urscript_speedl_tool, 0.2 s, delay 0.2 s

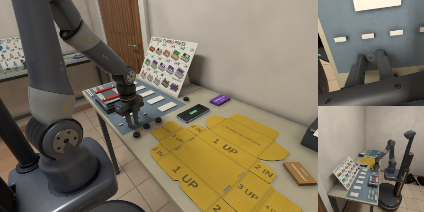R -145 433 589, 0 100 0, 69 0 72, 23. Base. Camera 445, -4 51 86, 100 7 0

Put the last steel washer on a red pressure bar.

speedl(in_tool([0.000, -0.001, 0.003, 0.00, 0.00, 0.00]), a=5)
rq_move(212)
set_base([0.000, 0.000, 0.00])
